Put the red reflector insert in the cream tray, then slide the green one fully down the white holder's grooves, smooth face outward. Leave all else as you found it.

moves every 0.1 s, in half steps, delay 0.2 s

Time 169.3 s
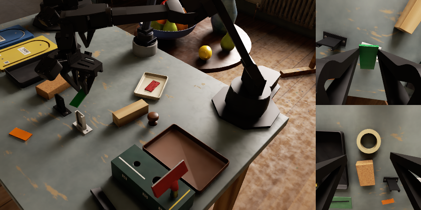C541 R442627468499600501581501441066 L457635418501599510587505450027

L533532496512522502500
L523536487508516502500
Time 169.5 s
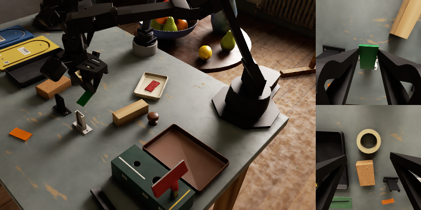C541 R442627468499600501581501441066 L460637420502599515581507442027

L513530485505512504500
L504516489
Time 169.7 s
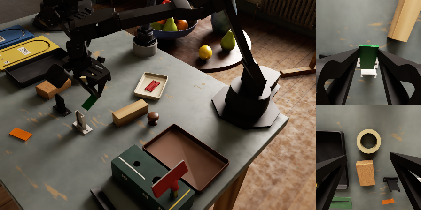C541 R442627468499600501581501441066 L463641419504598517578508438027

L500504494
hold
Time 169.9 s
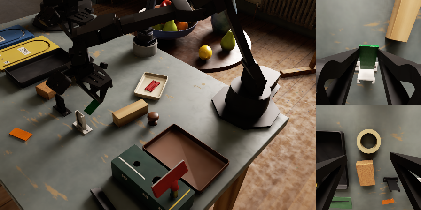C541 R442627468499600501581501441066 L464643418504598518576509436027

hold
L492492491
